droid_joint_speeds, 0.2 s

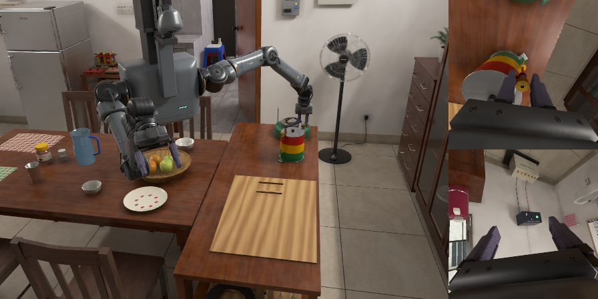R joints 49 -3 2 103 -16 -101 13, 674 -224 567, 78 0 -62, 0 100 0, 94. L joints 49 109 -126 59 -19 42 32, -57 846 189, 0 0 -100, 55 84 0, 30. Torso joints 509. Base. Camera 1670 -490 1144, -80 38 -46, 44 90 -3

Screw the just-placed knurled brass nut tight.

[0.00, 0.00, 0.00, 0.00, 0.00, 0.00, 0.00, 0.00, -0.40, -0.09, 0.04, 0.02, 0.50, 0.08, -0.98, 0.99, 0.000, 0.000, 0.000, 0.00]
